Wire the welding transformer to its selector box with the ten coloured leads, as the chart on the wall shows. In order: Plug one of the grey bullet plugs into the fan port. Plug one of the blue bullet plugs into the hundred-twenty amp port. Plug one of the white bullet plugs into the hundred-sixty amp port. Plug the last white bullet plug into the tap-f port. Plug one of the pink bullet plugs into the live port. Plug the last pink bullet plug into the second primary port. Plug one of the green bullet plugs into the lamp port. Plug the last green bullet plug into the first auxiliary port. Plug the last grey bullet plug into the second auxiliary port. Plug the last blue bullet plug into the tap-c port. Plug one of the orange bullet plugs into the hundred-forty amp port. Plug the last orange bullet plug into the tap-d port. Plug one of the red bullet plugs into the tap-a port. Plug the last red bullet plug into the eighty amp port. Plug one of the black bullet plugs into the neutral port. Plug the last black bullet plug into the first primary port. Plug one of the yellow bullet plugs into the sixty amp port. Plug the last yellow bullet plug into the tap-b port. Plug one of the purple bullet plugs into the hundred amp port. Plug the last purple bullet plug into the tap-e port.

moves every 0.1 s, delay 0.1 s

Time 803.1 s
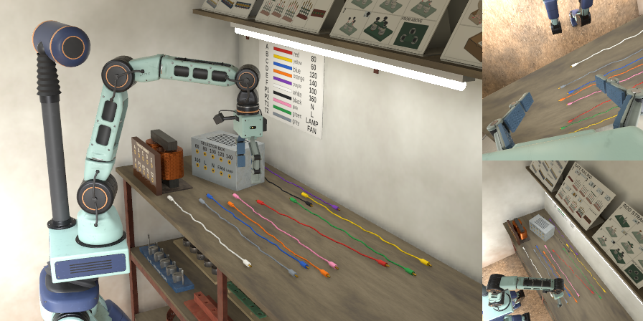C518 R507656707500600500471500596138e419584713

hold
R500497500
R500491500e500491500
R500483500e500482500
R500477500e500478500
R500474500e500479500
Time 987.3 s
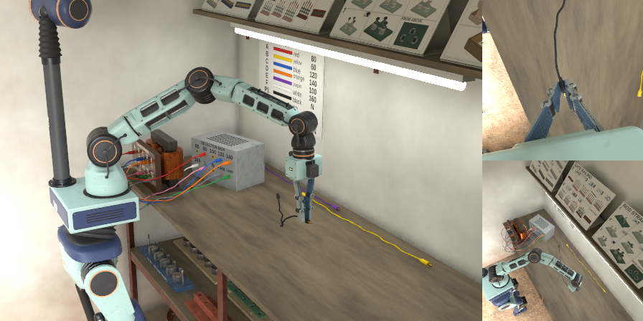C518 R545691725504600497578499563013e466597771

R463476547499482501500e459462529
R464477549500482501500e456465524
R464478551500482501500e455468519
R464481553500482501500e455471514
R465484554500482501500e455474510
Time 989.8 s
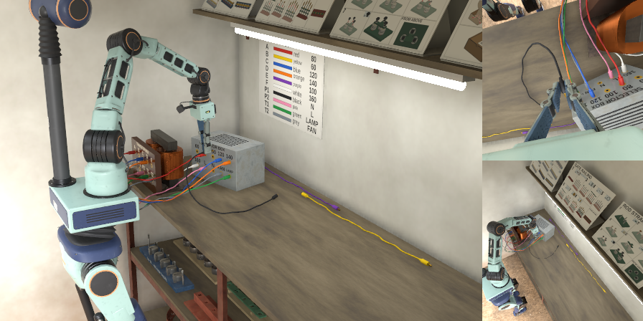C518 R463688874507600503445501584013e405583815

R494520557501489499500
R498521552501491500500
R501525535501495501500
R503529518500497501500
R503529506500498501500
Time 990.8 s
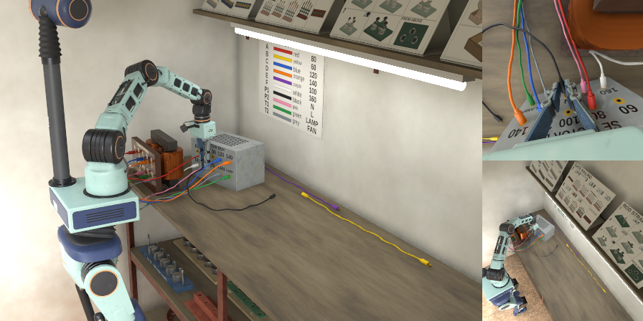C518 R461716901503600503431500573013e414611833

R501507501
R500502500
hold
hold
R500501500
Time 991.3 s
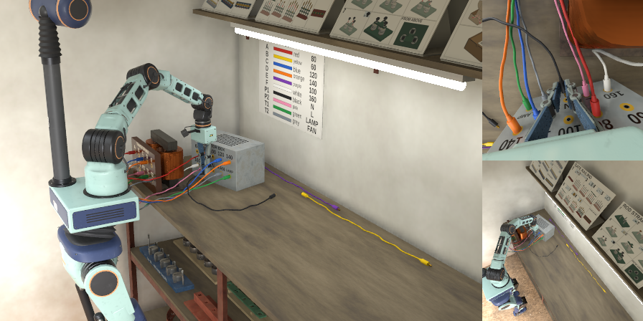C518 R461719901502600503431500573013e415612833

hold
R500501500
hold
hold
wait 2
R502499502499499500500
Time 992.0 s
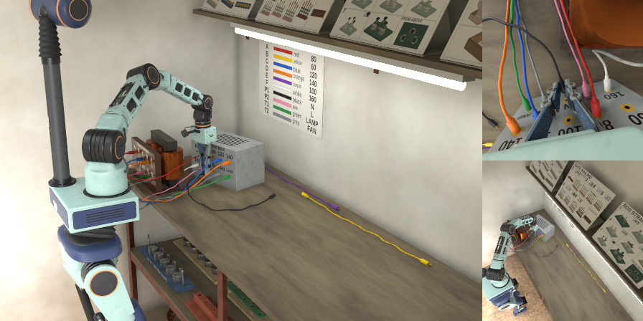C518 R461719901502600503431500573013e415612833

R504498503499498500500
R504499503
R504500503
R504500504
R504500504
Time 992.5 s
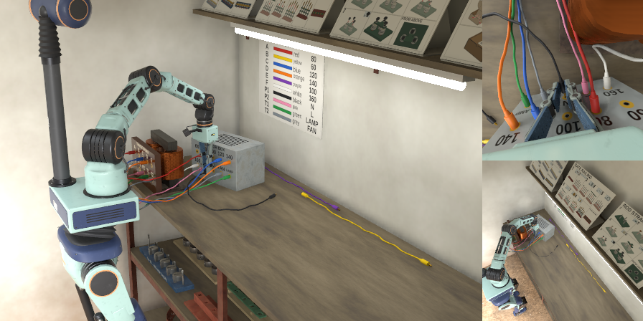C518 R463719903502600502430500572013e416614834

R503500503
R502500502
hold
hold
R504500504
R508500507
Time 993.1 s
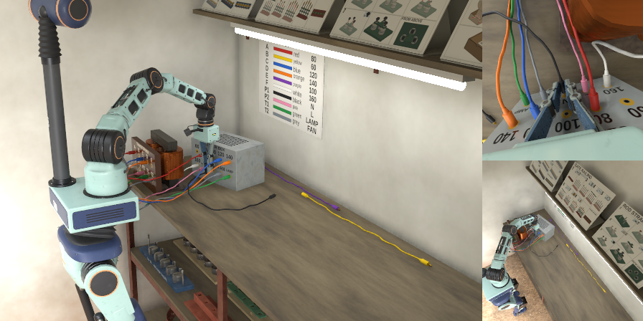C518 R464719903502600501430500572013e418616835

R511500511
R512500511
R511501511
R507500507
R504500504
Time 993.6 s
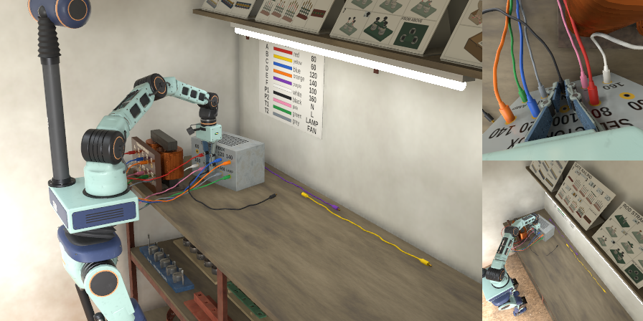C518 R465719905501600500430501572013e421621835

R500500501
R500500500
hold
hold
R500500500500500500512
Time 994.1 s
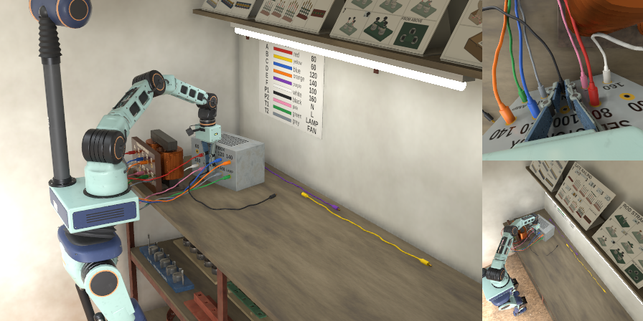C518 R465719905502600502430500572013e419618835

hold
hold
R500500500
hold
hold
R499494499
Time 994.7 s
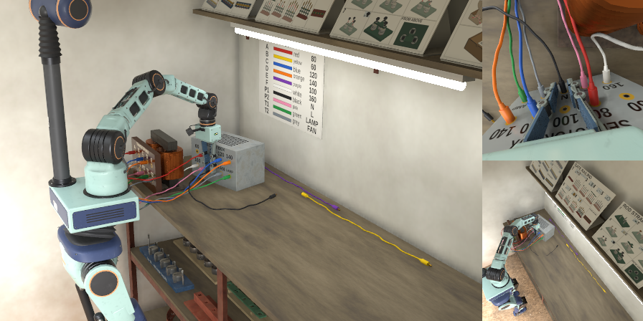C518 R465719905502600502430500572025e419618835

R498486498
R497473496e492484496
R497463494
R500450491500499500500
R508445487
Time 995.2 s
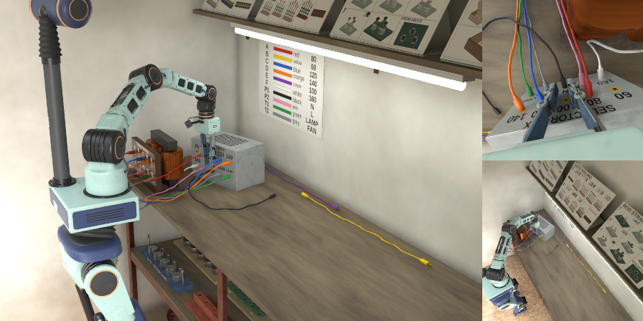C518 R464705903502600502430500571025e416608831

R522449483500498500500
R536459480500496500500
R547472476500496500500
R552485473500495499500
R555495472501495499500
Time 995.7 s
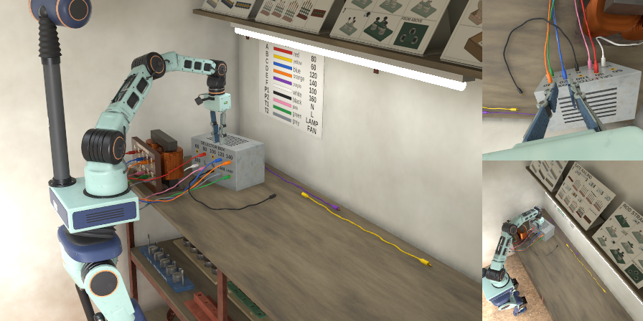C518 R479684894503600503427500568025e422600824

R554502473501495499500
R554512473501495499500
R551522473501495499500
R546532476501495499500
R543539479501495499500
